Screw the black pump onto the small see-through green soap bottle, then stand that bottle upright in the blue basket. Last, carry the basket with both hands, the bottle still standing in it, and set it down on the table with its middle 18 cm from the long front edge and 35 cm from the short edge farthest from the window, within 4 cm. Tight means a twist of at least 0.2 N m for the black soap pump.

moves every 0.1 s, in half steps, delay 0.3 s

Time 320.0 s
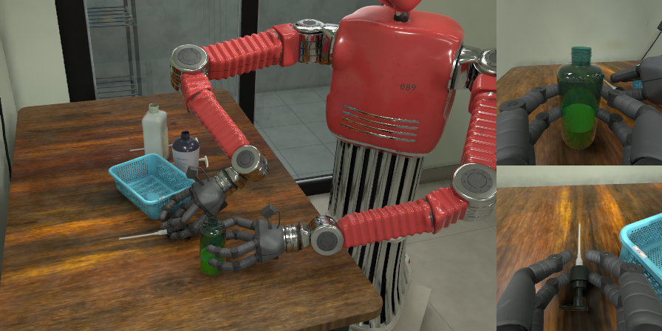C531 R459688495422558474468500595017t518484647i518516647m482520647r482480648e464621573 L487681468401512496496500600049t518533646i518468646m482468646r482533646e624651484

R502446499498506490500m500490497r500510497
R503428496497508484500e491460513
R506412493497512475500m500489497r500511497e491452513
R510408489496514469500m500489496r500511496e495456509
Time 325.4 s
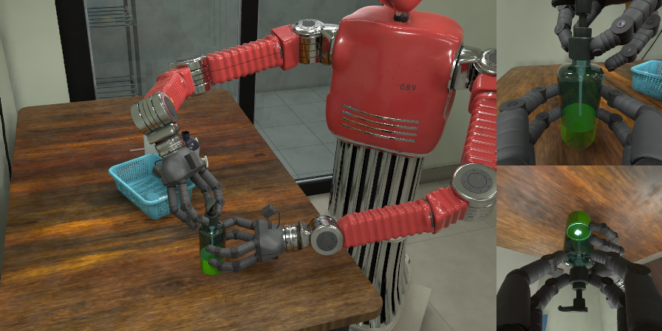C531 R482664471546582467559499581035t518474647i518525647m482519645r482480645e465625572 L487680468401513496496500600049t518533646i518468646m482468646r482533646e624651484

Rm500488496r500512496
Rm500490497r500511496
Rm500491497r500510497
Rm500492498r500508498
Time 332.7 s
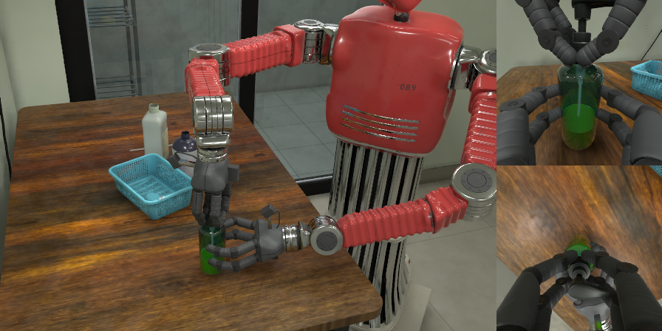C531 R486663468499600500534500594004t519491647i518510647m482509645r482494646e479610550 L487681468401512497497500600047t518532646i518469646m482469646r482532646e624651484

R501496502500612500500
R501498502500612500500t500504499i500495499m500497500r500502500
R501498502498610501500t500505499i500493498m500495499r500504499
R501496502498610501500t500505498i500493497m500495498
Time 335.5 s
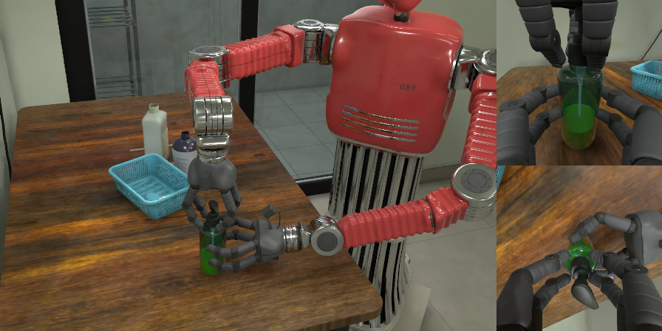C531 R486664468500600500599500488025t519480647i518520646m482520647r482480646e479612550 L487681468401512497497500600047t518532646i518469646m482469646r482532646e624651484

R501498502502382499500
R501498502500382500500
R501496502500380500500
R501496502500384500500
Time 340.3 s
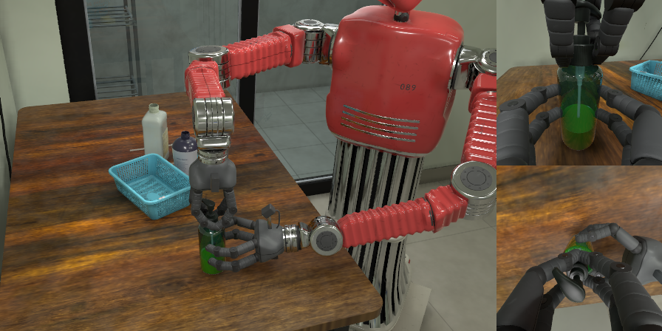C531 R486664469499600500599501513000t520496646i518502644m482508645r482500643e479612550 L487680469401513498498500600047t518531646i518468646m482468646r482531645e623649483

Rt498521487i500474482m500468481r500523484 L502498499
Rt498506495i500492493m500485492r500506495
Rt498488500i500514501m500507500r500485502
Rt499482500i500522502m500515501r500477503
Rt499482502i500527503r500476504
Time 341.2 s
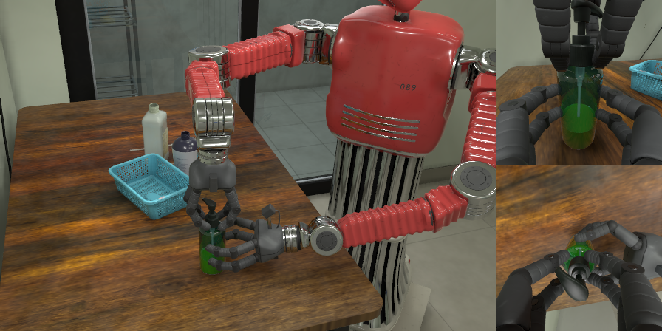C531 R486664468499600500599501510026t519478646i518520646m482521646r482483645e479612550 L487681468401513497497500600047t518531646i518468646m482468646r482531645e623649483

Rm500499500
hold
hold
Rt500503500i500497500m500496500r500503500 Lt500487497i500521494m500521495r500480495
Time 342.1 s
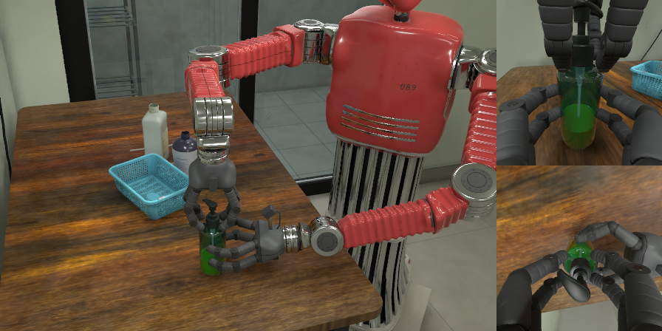C531 R486664468499600500600501510027t519479646i518522646m482521647r482478647e479612550 L487681468401512497497500600050t518533646i518467646m482467646r482533646e624651484

Rt500505500i500495500m500495500r500505500 Lt500504500i500497500m500497500r500503500
Rt500505500i500495500m500495500r500505500 Lt500508500i500493500m500492500r500508500
Ri500495500r500505500 Lt500511500i500489499m500488499r500513500
Rt500503499i500496498m500495498r500505498 Lt500507500i500492500m500492500r500508500
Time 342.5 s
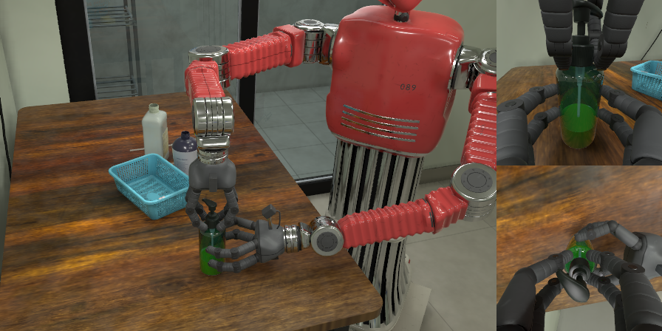C531 R486664468499600500600501510015t519485646i518516646m482515647r482484647e479612550 L487681468401512497497500600054t518535646i518464647m482465647r482535646e624651484

Rt500506497i500490496m500488495r500511495 Li500496500m500497500
Rt500500501i500499501m500498500r500502500
Rt500501500i500499500m500497499r500503499
Rt499505498i500494497m500493497r500507497
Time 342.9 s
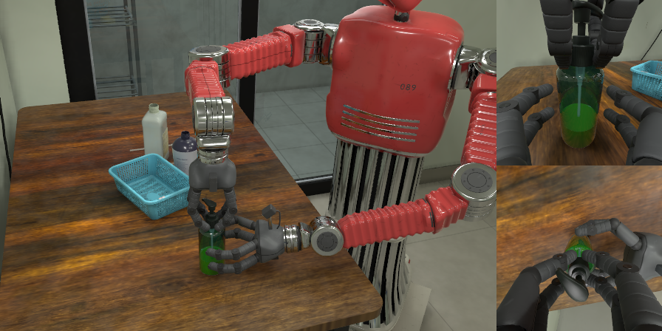C531 R486664468499600500600501510005t519490646i518511646m482512647r482488647e479612550 L487681468401512497497500600073t518545646i518456646m482455646r482545646e624651484

Rt499507497i500491496m500490496r500511496
Rt500504498i500494498m500493497r500508497
Rt500503499i500496499m500495498r500506498
R501492502t500502500i500497500m500496499r500504499 L505494502t500503500i500497500m500497500r500503500
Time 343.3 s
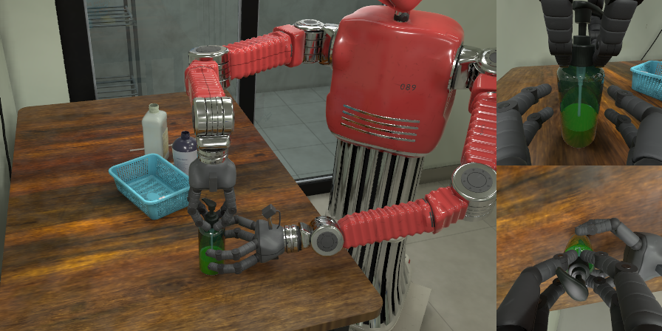C531 R486664469499600500600501510002t519491646i518509646m482509646r482490646e479612550 L487680468401512497497500600075t518545646i518455646m482455646r482545646e624651484

R501488502500496500500t499501499i500498499m500497499r500503499 L516492501t500507500i500494500m500493500r500506500
R499478503500490500500t499500499i500499499m500498499r500502499 L531488501i500494500
R497470508500482500500i500499499m500498499r500502499 L546482503
R492460515500472500500t500501500i500499500m500499500 L548480504
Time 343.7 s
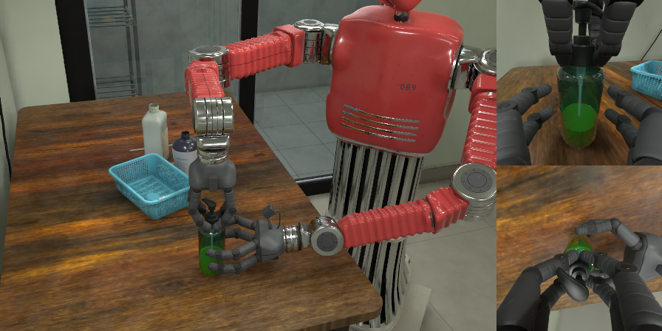C531 R486664469499600500600501510000t519492646i518509646m482508646r482491646e479611550 L487680468401512497497500600076t518546646i518454646m482455647r482546646e624651483

R486454526500462500500t500503499i500496499m500495498r500505498 L539484504
R476450538500450500500t500505499i500493498m500493497r500508497 L526488503
R470454549500442500500t500504499i500494498r500506498
R462456560500436500500t500502499i500497498m500496498r500504498
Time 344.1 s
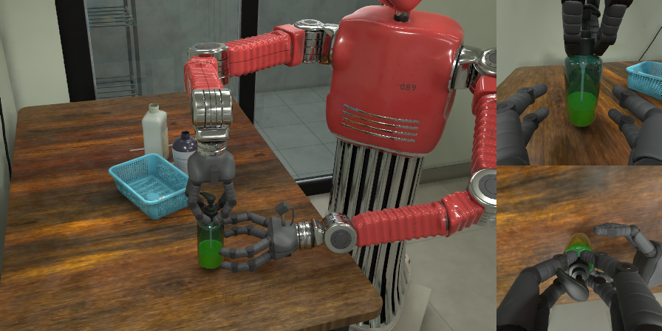C531 R485659470499600500598501521002t519491646i518509646m482509646r482491646e478609551 L495678468401512496496500600087t518552646i518449646m482448647r482551646e633653482

R459460568500432500500t500501499i500498499m500497499r500503499
R454464572500432500500t499500500i500499500m500498500r500502500
R453466575500430500500i500499500m500499500r500502500
R453472575502430499500i500499500r500502500
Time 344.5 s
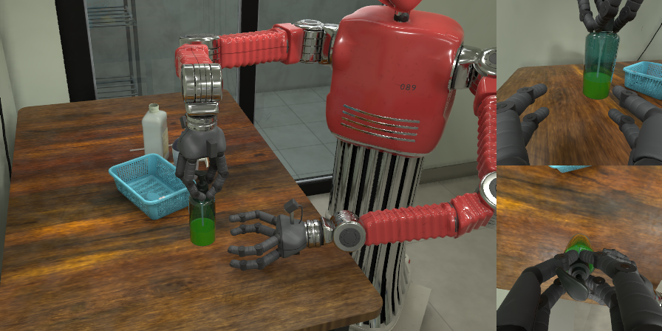C531 R479651479499600500582501557000t519492646i518508646m482508646r482491646e471606560 L498677469401512497497500600087t518552646i518449646m482448646r482551646e637654481

R452478577503430501500m500499499r500501499
R448486582501428502500t500500499i500500499e469498576
R448492582500430500500i500500499e473498583 L501496502
R449494584502430499500m500499500
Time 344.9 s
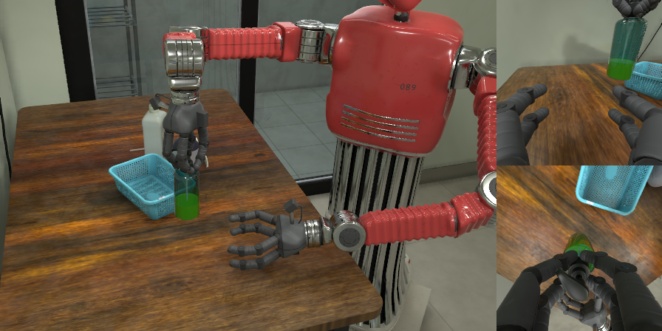C531 R469644493500600499546501589002t518491646i518509646m482509647r482491647e463604574 L498677469401512497497500600087t518552646i518449646m482448646r482551646e637653481

R449494584502430499500t500502500i500498500m500497499r500503499
R448496582500430500500t500505499i500493498m500492497r500508497
R447496580500432500500t500506498i500491497m500491496r500509496
R452496573500438500500t500504498i500494497m500493497r500507497
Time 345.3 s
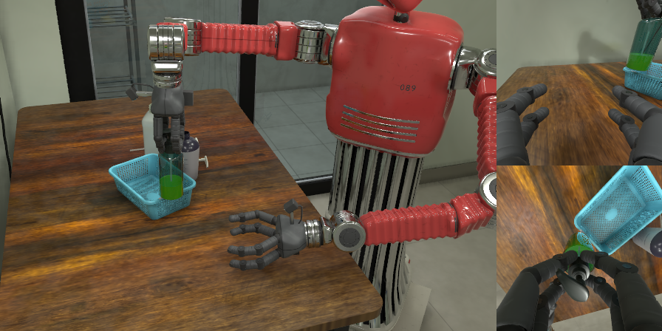C531 R458643510500600499497501600003t519491646i518509646m482510646r482490646e458604590 L498677469401512497497500600087t518552646i518449646m482448646r482551646e637654481

R461496562500448500500t499502499i500497499m500496499r500504499
R473496546500462500500t499501499i500498499m500498499r500503499
R482496533501472502500t499500500i500499500r500502499
R490496520503484501500m500499499r500502499
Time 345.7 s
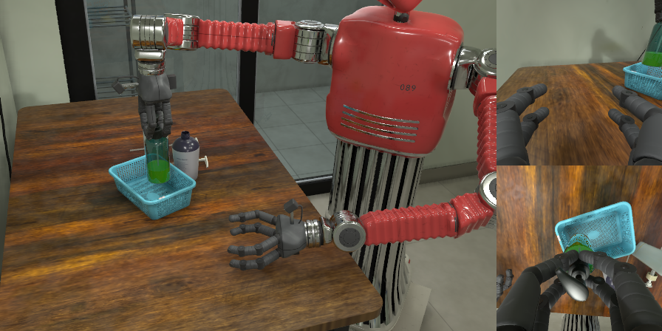C531 R448643526500600499452501588000t519492646i518508646m482508646r482492646e455606605 L498677469401512497497500600087t518552646i518449646m482448646r482551646e637654481

R495496509502494499500i500499500m500499500r500501500
R499496503500498500500t499500500i500500499
Ri500501500m500499500r500501500
hold
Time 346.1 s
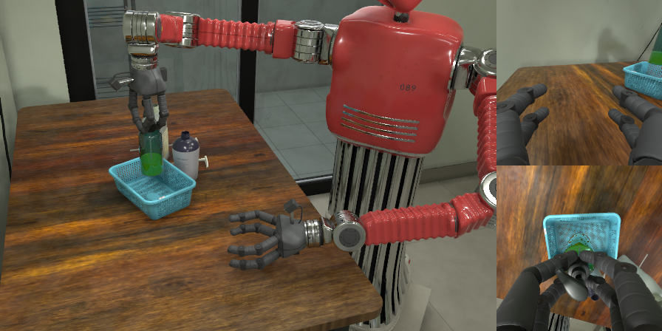C531 R443643533500600499434501575002t519491646i518509646m482509646r482491646e455607611 L498677469401512497497500600087t518552646i518449646m482448646r482551646e637654481

hold
hold
Rm500499499
hold
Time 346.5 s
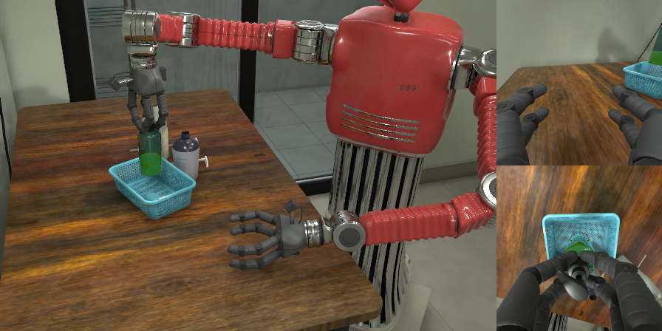C531 R443643533500600499434501575003t518491646i518509646m482509647r482491647e455607611 L498677469401512497497500600087t518552646i518449646m482448646r482551646e637654481

Rr500500499
hold
Rm500499500
Ri500499500r500501500
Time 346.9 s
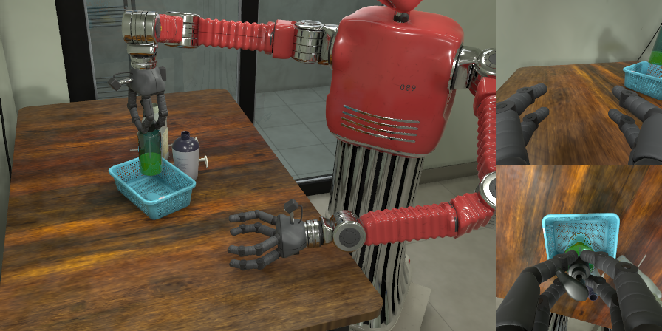C531 R443643533500600500434501575003t518491646i518510646m482510646r482491647e455607611 L498677469401512497497500600087t518552646i518449646m482448646r482551646e637654481

R501498502t500501500i500498500m500498500r500503500 L499496503t500494500i500503500m500502500r500497500
R501508502m500497499 L495494509504498498500t500491500i500506500m500506500r500493500
R501522502m500498499r500502499 L488490517509496496500t500488500i500509500m500509500r500490500
R502542504i500499499r500501499 L480482529517494494500t500491500i500511500m500511500r500489500
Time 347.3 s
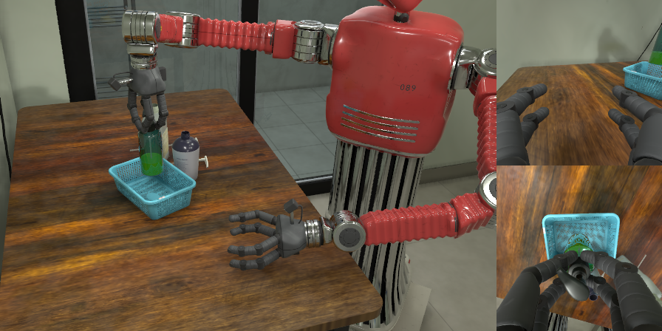C531 R443643533500600500434501575003t518491646i518509646m482510646r482490646e455607611 L498677469401512497497500600087t518552646i518449646m482448646r482551646e637654481

R501556502m500499499 L471476538523492492500i500511500m500511500r500489500
R501564502t500500499 L462472551531490490500t500496500i500512500m500512500r500489500
R501560502i500500501r500501500 L455468559536486488500t500494500i500512500m500512500r500488500
R502548504 L448466568543482484500t500492500i500505500m500506500r500496500
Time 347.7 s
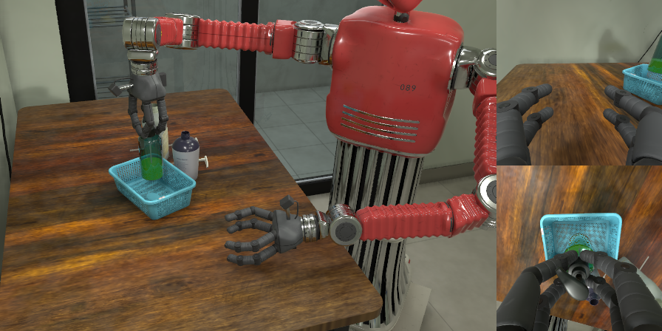C531 R443648533500600500434500575002t519491647i518509646m482509646r482491646e455608612 L496676471401515495494494600067t518540646i518457646m482457646r482542646e635657484

R502532504i500499500 L443464573544482482500t500496500i500505500m500505500r500496500e414528567
R501518502t500502500i500497499m500497499r500503499 L441470576545482483500t500496500i500503500m500504500r500497500e410510562
R502508499 L444478570542484485500t500499500i500501500m500501500r500499500e418496551
R500500500i500498499 L468490544524490491500t500492498i500511497m500511497r500489497e457480511
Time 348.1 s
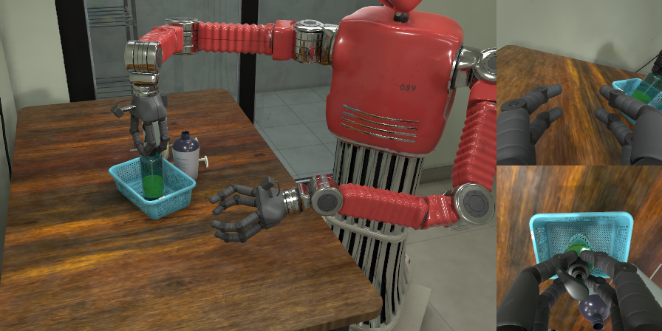C531 R443661533500600500434500575003t519491646i518509647m482509646r482490647e455612614 L487670483404525491484470594047t518533646i518470647m482469647r482530646e624669496

Ri500499499m500498499r500502499 L488492517509496496500t500499500i500501500m500501500r500499500e491460467
Rt499500500m500499500 Lt500499500i500502500m500503500r500498500e511450444
Rr500501500 Lt500501501i500496501m500496501r500504501e511444444
R501498502i500499500 Li500498501r500502501e508442450
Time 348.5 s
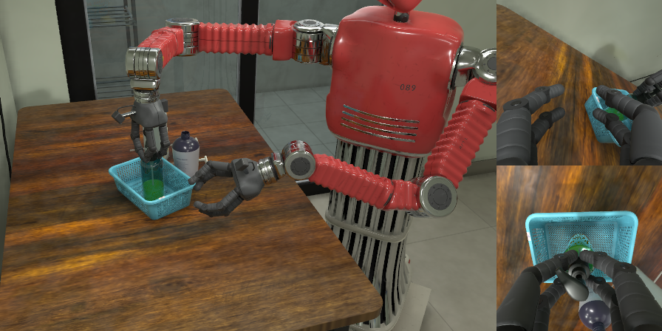C531 R443663533500600499434501575001t519491646i518508646m482509646r482491646e455613614 L476666496408537490471448580039t518529646i518474646m482474646r482526646e609668504

Ri500500501m500499500 L501498502r500502501e506440455
Rr500501500 Le504440461
Le501438464
Rm500499500 Le498436468
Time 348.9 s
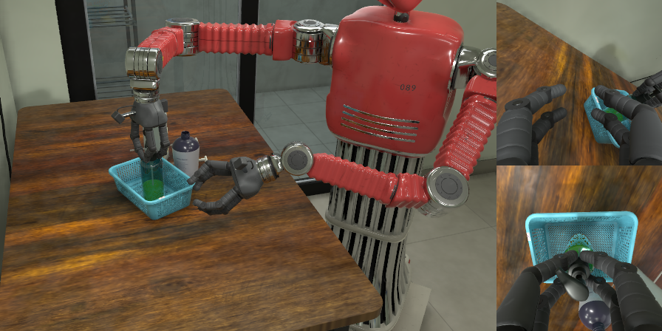C531 R443663533500600499434501575002t518491646i518509646m482509646r482491646e455613614 L476667496408538490470448580038t518527646i518474646m482474646r482526646e611657494

R501500502t500499500r500500499 L500496504502500499500e493440477
Rt500494500i500505500m500505500r500495500 L480496527514494493500e471456500
Rt500484501i500516501m500515501r500484501 L457498555530488488500e440476528
Rt500480500i500523500m500523500r500477500 L444502570537488485500e427484543
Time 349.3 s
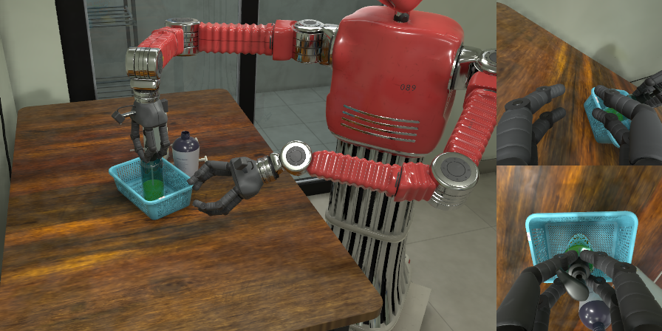C531 R443663533500600499434500575002t518491646i518509647m482509647r482491647e455613614 L476667496408538490470448580038t518527646i518473647m482473646r482527647e611645487

Rt500482500i500522500m500521500r500480500 L450504563533488487500e434484544
Rm500513499 L460504552528490489500e446488541
Ri500506500m500505500r500495500 L468506544521492493500e460496536
L477504531515494495500
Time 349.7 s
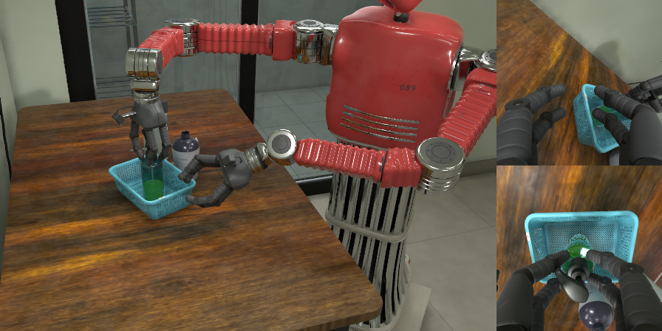C531 R443664533500600500434500575029t519477647i518521647m482522647r482478647e455613614 L469668504411545492462438569038t518527646i518473647m482473646r482527647e602639490

Rt500499500m500501500r500499500 L486502522509496496500
Rt500497500i500503500m500503500r500497500 L494498511505498497500
Rt500497500 L498498505
hold
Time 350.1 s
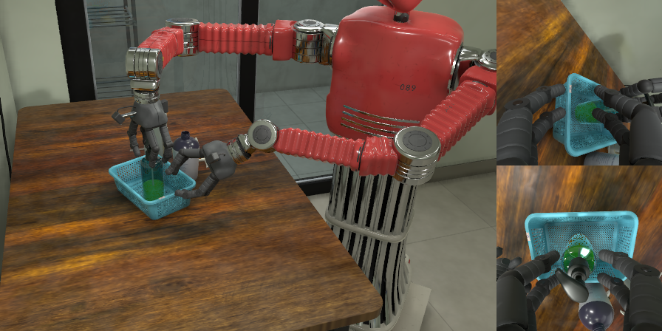C531 R443664533500600499434500575052t519466647i518534647m482534647r482466647e455613615 L462669513415552494454430555038t518527646i518473647m482473646r482527647e593637497

hold
Rr500499500
L501496502
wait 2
R501486502
R501472502
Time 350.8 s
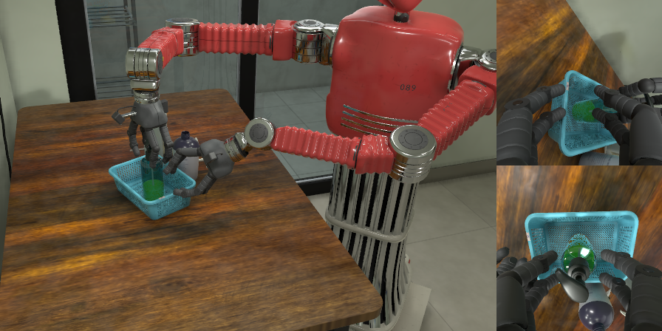C531 R443664533500600500434500575058t519464647i518537647m482536647r482463647e455613615 L461670514415553495453429553038t518527646i518473647m482473646r482527647e591637499

R501452502
R501438502
R496432506499500498500e501478502
R488434517496500497500
R469450539496500495500
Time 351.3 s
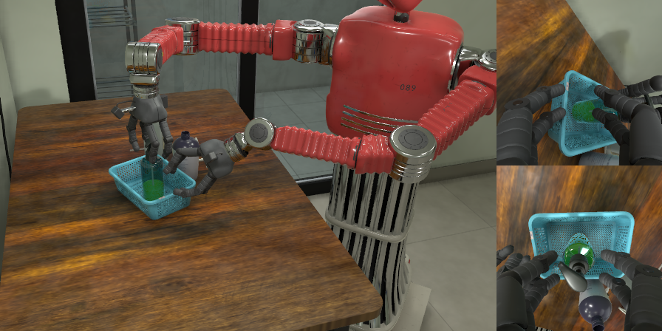C531 R443659533500600499434501575058t519463647i518537647m482536647r482463647e455612614 L461670514415553495453429553038t518527646i518473647m482473646r482527647e591637499

R452468558493500494500
R440488570489500492500
R434502575489500490500t500502500i500498500m500498500r500502500
R442528569491500491500t500505500i500495500m500495500r500505500
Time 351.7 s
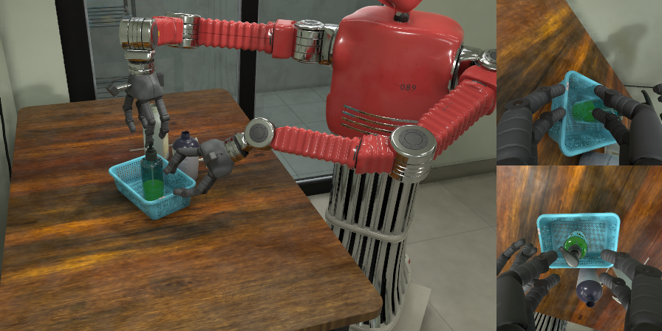C531 R440647537502600497434503575058t519463647i518537647m482536647r482463647e455608616 L461669514415553495453429553038t518527646i518473647m482473646r482527647e591637499

R453550555492500493500t500509500i500491500m500491500r500509500
R467570538493500494500t500510500i500489500m500489500r500511500
R482578522494500496500t500503499i500495499m500495499r500504499
R498578505t500512496i500482495m500483495r500517495
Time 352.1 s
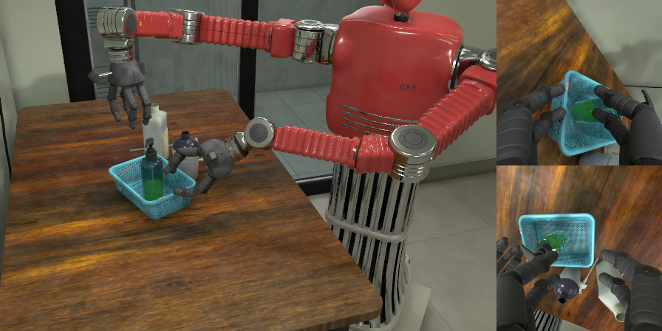C531 R428648551508599491434513574054t519465647i518535647m482535647r482465647e457609628 L461669515415553495453429553038t518527646i518473647m482473646r482527647e591637499

R508570494t500503500i500498500m500498500r500502500
R512550492t500502500i500496500m500497500r500503500
R508532494500500500500t500510498i500485496m500485496r500514496
R504514498t500501500i500498500m500499500r500501500
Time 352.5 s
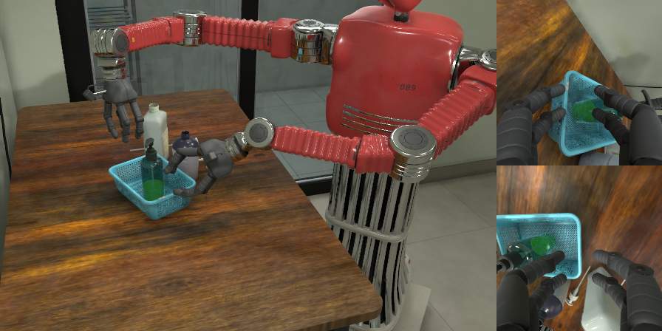C531 R423663555512598487435518574033t519475645i518524646m482524645r482476645e458612634 L461670515415553495453429553038t518527646i518473647m482473646r482527647e591637499

Rt500497502i500505502m500505502r500495502
Rt500493502
hold
Rt500499500 L501498502
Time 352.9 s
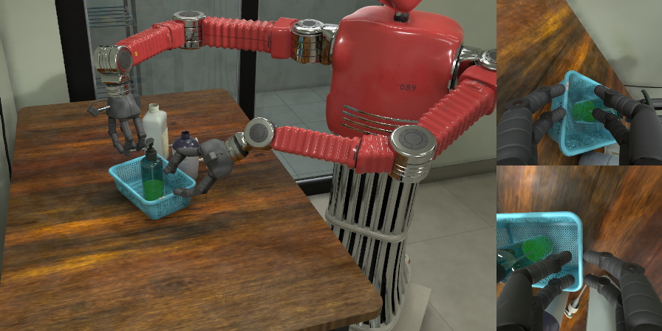C531 R425671554512598487435518574013t519484644i518512644m482513643r482487643e458613634 L461669514415553495453429553038t518527646i518473647m482473646r482527647e591637499

R502502499 L499504503
R502510499 L499510503
R504524498 L497520504
R504532498 L497530504
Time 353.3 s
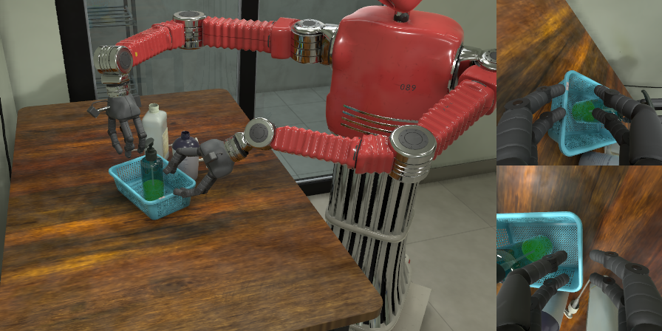C531 R425671554512598487435518574029t519477646i518522647m482522647r482477647e458613634 L461670514415553495453429553038t518527646i518473647m482473646r482527647e591637499

R504536498 L496536506
R503534496 L496538506
R504526498 L496536506
R504516498 L497534504
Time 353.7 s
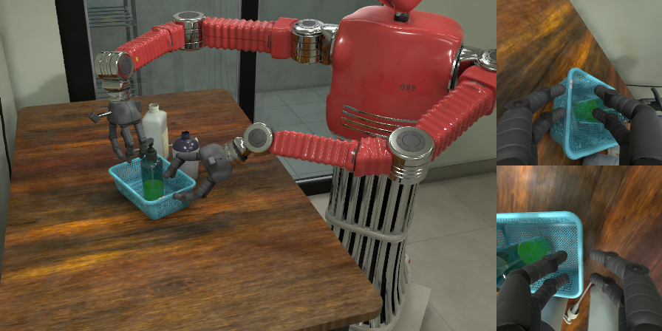C531 R425676553512598487435518574029t519477646i518522647m482522647r482477647e458614633 L461674515415553495453429553038t518527646i518473647m482473646r482527647e591639500

R502506499 L497526504
L498516505
R501498502 L499506503
hold
